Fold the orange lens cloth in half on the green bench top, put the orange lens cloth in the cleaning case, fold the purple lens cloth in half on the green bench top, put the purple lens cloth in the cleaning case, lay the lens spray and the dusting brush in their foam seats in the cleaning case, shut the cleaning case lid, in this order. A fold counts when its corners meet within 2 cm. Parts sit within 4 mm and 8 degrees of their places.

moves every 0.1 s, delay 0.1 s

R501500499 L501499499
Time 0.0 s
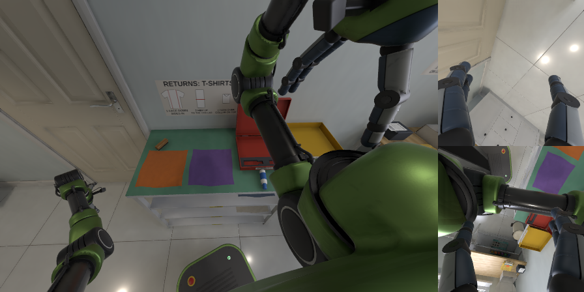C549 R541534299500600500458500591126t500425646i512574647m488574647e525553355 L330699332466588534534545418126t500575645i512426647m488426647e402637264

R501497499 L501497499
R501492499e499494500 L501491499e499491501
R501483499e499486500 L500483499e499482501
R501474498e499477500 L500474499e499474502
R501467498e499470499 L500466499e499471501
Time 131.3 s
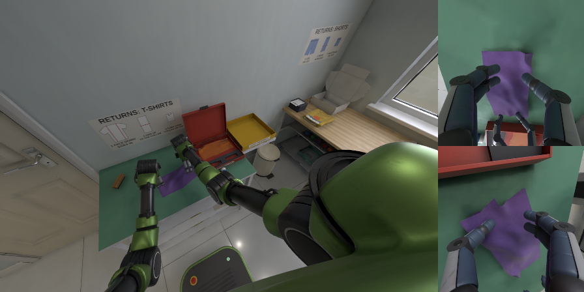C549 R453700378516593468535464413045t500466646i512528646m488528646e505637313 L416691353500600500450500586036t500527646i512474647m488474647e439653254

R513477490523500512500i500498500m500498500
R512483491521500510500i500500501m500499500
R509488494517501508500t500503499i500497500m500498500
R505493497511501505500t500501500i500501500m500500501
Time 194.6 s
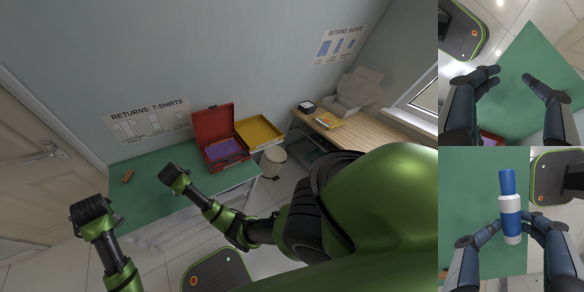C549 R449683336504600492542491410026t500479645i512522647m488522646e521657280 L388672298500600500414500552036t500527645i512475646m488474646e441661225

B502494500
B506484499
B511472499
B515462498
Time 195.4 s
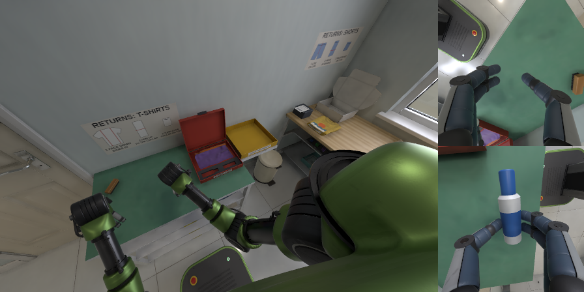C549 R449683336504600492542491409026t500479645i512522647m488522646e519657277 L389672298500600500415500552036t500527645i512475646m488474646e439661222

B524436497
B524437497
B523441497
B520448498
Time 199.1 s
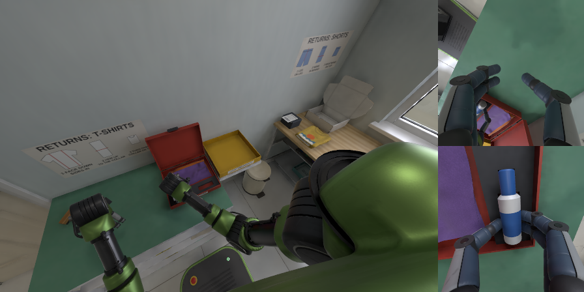C549 R445701335504600492543491410026t500479645i512522646m488522646e523657278 L388672298500600500414500552036t500527645i512475646m488474646e441661225

hold
R501499500
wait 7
Rt500510497i500490497m500491497
R501501499t500503499i500497499m500497499
Rt500499500i500501500m500501500
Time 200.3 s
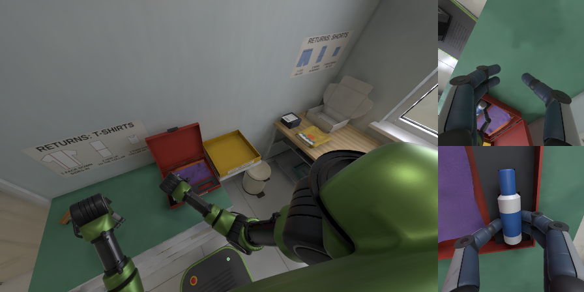C549 R445701335504600492543491410026t500479645i512522646m488522646e523657278 L388672298500600500414500552036t500527645i512475646m488474646e441661225

R501502500t500498500i500502500m500502500
Rt500499500i500501500m500501500
Rt500498500i500501500m500501500
R500501501t500495501i500503500m500503500
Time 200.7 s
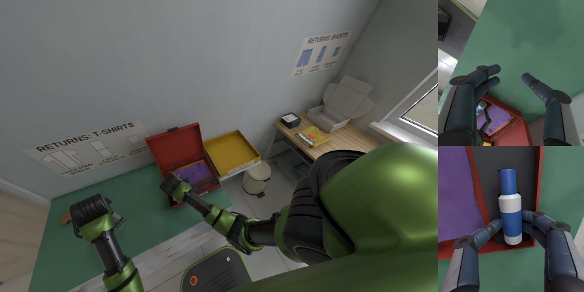C549 R445701335504600492543491410029t500478644i512525647m488524647e523658278 L388672298500600500414500552036t500527645i512475646m488474646e441661225

Rt500493501m500503500
R501498501t500493501 L500497500t500504500i500495500m500496500
R505488501t500493501m500501500 L495488501
R513476502500501500500t500494501 L485479502500499500500i500496500
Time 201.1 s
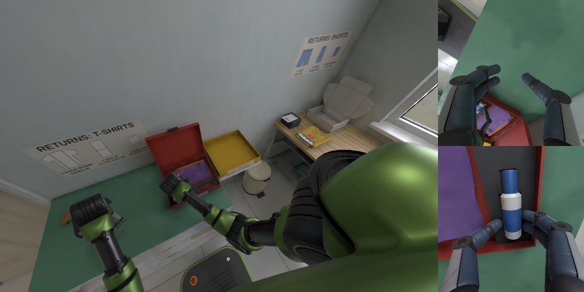C549 R445701335504600492543491410035t500475644i512527647m488527647e523657278 L388672298500600500414500552037t500528645i512474646m488473646e441661225

R529463507501504501500t500498501 L466475506500495500500
R545456512501507501500t500501500 L447480510500491500500
R559458517501510501500 L432489513500488500500
R567463521501512500500t500501500 L425499514500487500500
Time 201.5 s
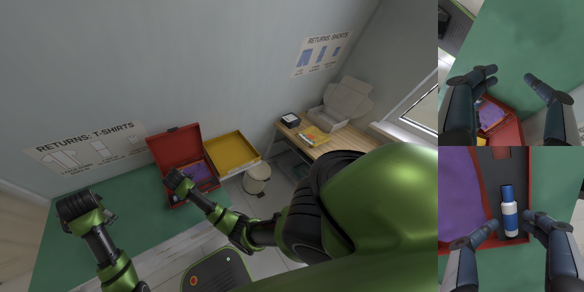C549 R452691337503600493540493409040t500471645i512528647m488527647e526658277 L380666300500600500413500548044t500531645i512470646m488470646e435659232

R572470523502513500500 L423507514500487501500
R575474524502514500500 L423513514500487501500
R576478524502514500500 L424517514500487501500
R577481524502514499500 L425521514500487501500
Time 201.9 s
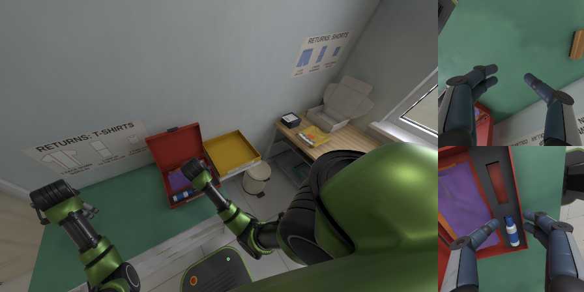C549 R473681344501600494528494404039t500472645i512528647m488527647e534660274 L356667304501600500407501536044t500531645i512470646m488470646e422655243

R577483524502514499500 L425523514500487502500
R577485524503515499500 L426526513500486502500
R576487524503516499500 L427529513501486502500
R571490522503516499500 L430531513501486501500
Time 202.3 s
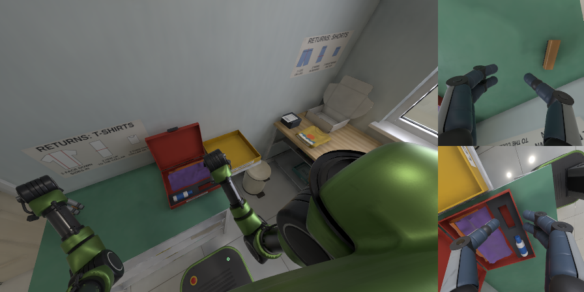C549 R497675351500600496512496401039t500472645i512528647m488527647e540661272 L332674309501600499402501522044t500531645i512470646m488470646e408647251

R558492518503515499500 L435533512501486501500
R544495513502512499500 L444533511500487501500
R526497508502508499500 L459530508500489502500
L474524505501491502500
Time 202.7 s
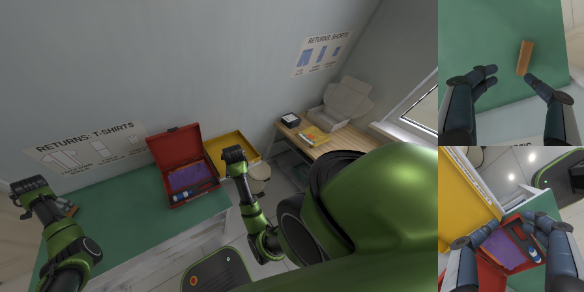C549 R517672357499600499496499400039t500472645i512528647m488527647e543661270 L310684314502600500400502506044t500531645i512470646m488470646e394635258

L487515502
hold
R502500499
hold
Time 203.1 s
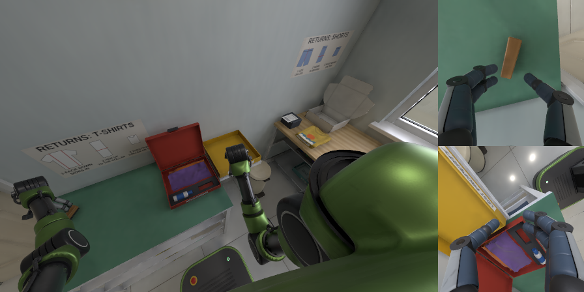C549 R520672358500600500492500400039t500472645i512528647m488527647e543661270 L303690315500600500400500499044t500531645i512470646m488470646e389628262

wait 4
L502499499
hold
hold
hold
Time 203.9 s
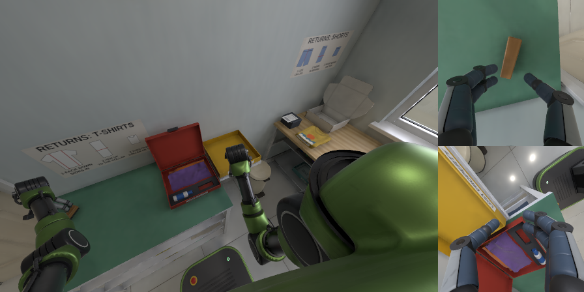C549 R520672358500600500492500400039t500472645i512528647m488527647e543661270 L303691315500600500400500499044t500531645i512470646m488470646e389628262

L502501498500503500500
L502503496500505500500
L503507492500509500500
L503510491500511500500
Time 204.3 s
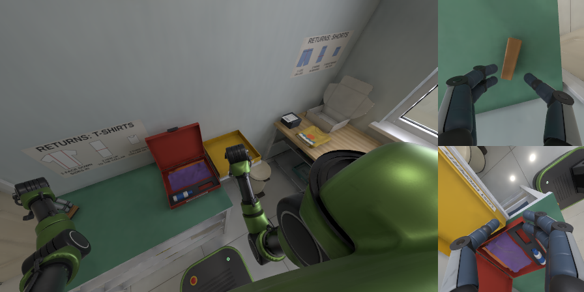C549 R520672358500600500492500400039t500472645i512528647m488527647e543661270 L304691315500600500400500502044t500531645i512470646m488470646e389629261

L503515491500510500500
L503520493500508500500
L502523496500505500500
L502522497
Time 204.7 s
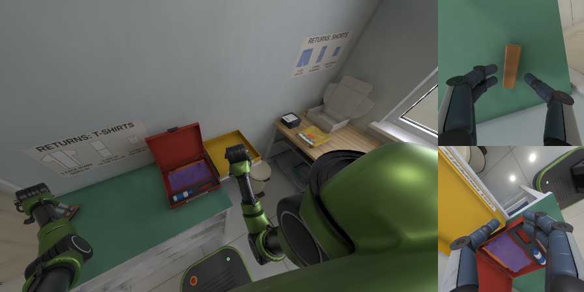C549 R520672358500600500492500400039t500472645i512528647m488527647e543661270 L304697312500600500401500512044t500531645i512470646m488470646e391632258

L501515498
L501507499
hold
hold
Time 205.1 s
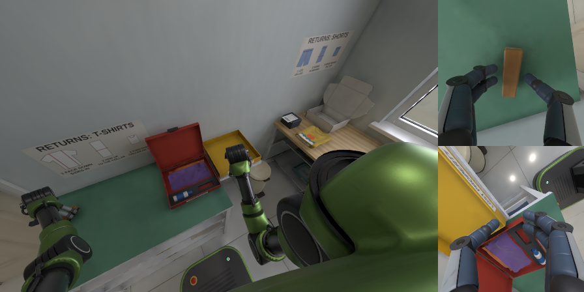C549 R520672358500600500492500400039t500472645i512528647m488527647e543661270 L304702312500600500401500514044t500531645i512470646m488470646e390632258

hold
Lt500492500i500508500m500508500
Lt500488500i500512500m500512500
Lt500488500m500512500
Lt500498500i500501500m500501500
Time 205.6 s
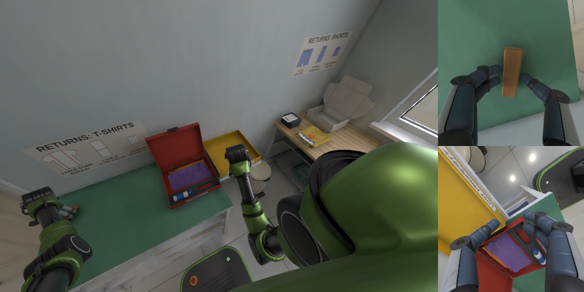C549 R520672358500600500492500400039t500472645i512528647m488527647e543661270 L304702312500600500401500514028t500523645i512477646m488478647e390632258

Lt500494498i500504499m500505499
Lt500488495i500509497m500509497
Lt500484494i500512496m500513496
Lt500486495i500512496
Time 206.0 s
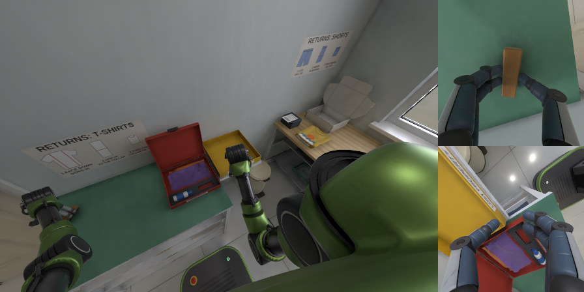C549 R520672358500600500492500400039t500472645i512528647m488527647e543661270 L304702312500600500401500514022t500519644i512480646m488480647e390632258

Li500512496m500513496
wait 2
R511491499500502500500 L507487500
R522484498500505500500 L515475503
R535486498500507500500 L534464508500503500500
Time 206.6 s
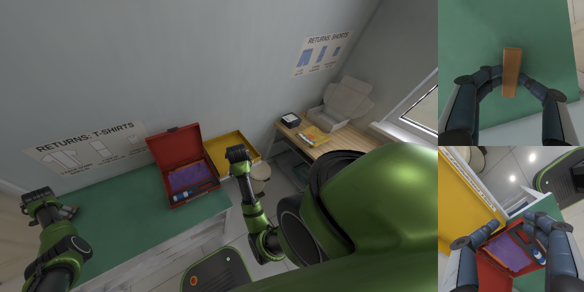C549 R522671358500600500492500400039t500472645i512528647m488527647e543661270 L305700312500600500401500514022t500519644i512480646m488480646e391632258

R542496497500509500500 L553461512500506500500
R546507497500511500500 L570464516500509500500
R545513497500512500500 L579469517500511500500
R533511498500510500500 L583476518500512500500
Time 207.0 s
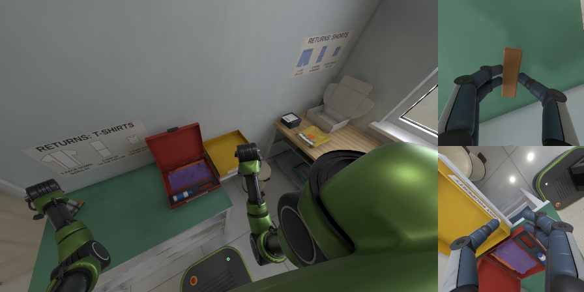C549 R534670357500600500482500402039t500472645i512528647m488527647e544661269 L321689316500600500402499520022t500519644i512480646m488480646e401641255

L584481519500512499500
L585486519500512499500
L585488519499512499500
L586491519499512499500
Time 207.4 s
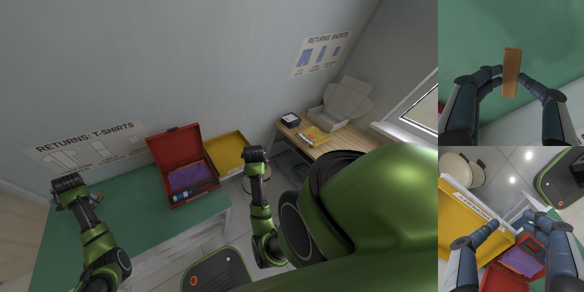C549 R540672357500600500475500403039t500472645i512528647m488527647e544661266 L347683322499600501405499532022t500519644i512480646m488480646e415650252

L586492519499512499500
L586494520500513499500
L586495520500513499500
L586496520500513499500
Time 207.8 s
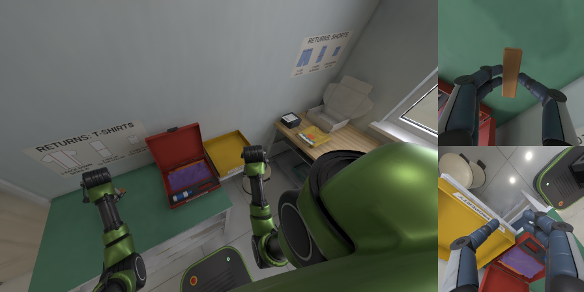C549 R540672357500600500475500403039t500472645i512528647m488527647e544661266 L374680328499600500411499545022t500519644i512480646m488480646e427654248

L585497520500512499500
L585498519500512499500
L585499519500513499500
L585500519500513499500
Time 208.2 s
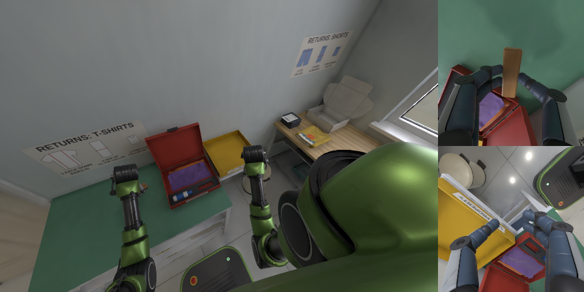C549 R540672357500600500475500403039t500472645i512528647m488527647e544661266 L400680334499600500417499556022t500519644i512480646m488480646e436656246

L586502519500513499500
L585502519500513499500
L585503519500513499500
L584504519500514500500
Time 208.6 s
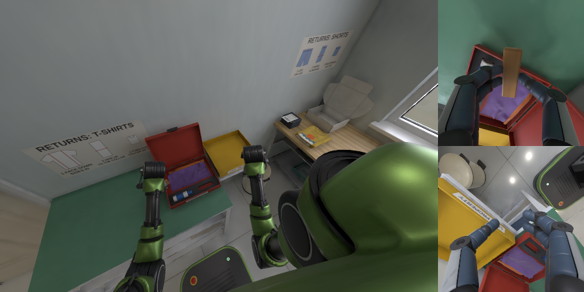C549 R540672357500600500475500403039t500472645i512528647m488527647e544661266 L428680340500600500426500568022t500519644i512480646m488480646e443656247

L584506519500514500500
L585508519500515499500
L584509518501515499500
L581512517501516499500
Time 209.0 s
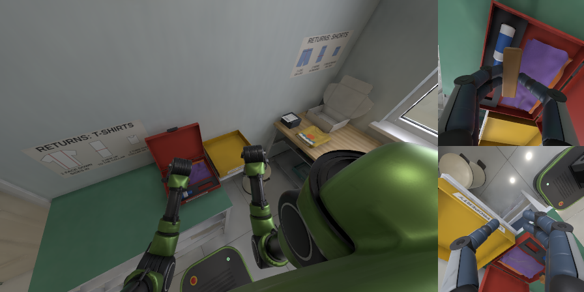C549 R540672357500600500475500403039t500472645i512528647m488527647e544661266 L454683346499600499438500578022t500519644i512480646m488480646e450655251

L575514516501516499500
L561516513500515499500
L544517509500513499500
L525512505
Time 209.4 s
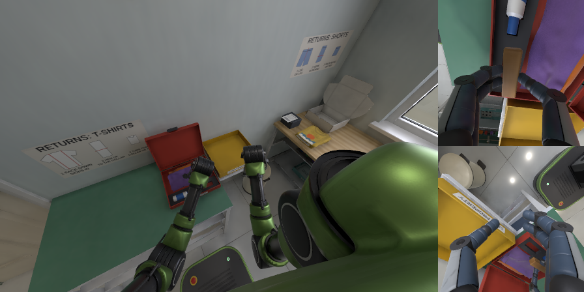C549 R540672357500600500475500403039t500472645i512528647m488527647e544661266 L477687351499600500452500588022t500519644i512480646m488480646e457652256

L511507501
hold
hold
hold
hold
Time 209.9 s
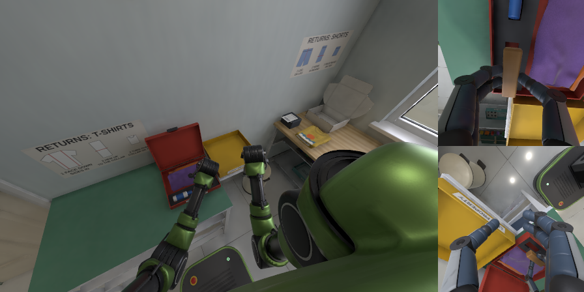C549 R540672357500600500475500403039t500472645i512528647m488527647e544661266 L482690351500600500457500590022t500519644i512480646m488480646e459651257

hold
hold
R499499498 L498499499
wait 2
R499499498
L499500498
